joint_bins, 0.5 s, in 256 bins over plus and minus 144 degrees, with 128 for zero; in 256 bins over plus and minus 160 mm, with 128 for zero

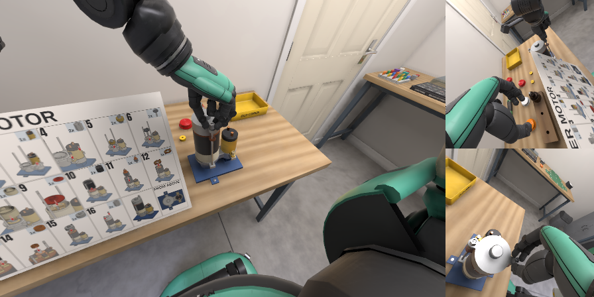R joints 157 15 -130 109 132 -100 160, 379 -121 217, -1 1 -100, -15 -99 -1, 8, tips 14 34 124, 24 58 125, 6 57 125, -10 41 56, -22 42 51. L joints 107 51 -60 81 116 -99 -37, 495 212 337, 1 0 -100, -18 98 0, 41, tips 15 -19 124, 24 -75 126, 6 -75 126, -10 -40 66, -21 -39 59. Torso joints 232. Base. Camera 137 -33 421, 60 -30 -75, -39 -92 5

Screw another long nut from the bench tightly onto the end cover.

123 150 141 148 99 135 91 41 128 128 128 128 128 128 129 129 129 128 128 133 129 126 134 128 128 128 128 128 128 128 109 128 128 128 128 128 128 128 128 128 128 128 128 128 128 128 128 128 128 128
